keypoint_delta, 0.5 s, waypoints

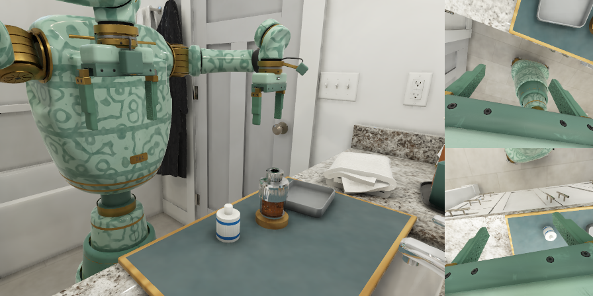R -175 89 496, 0 100 0, 62 0 78, 110. L 129 134 774, 0 100 0, -62 0 -78, 110. Base. Camera 323, 0 28 96, 100 -1 0

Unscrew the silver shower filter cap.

R499500499 L499500499501500501501500501 B545539468
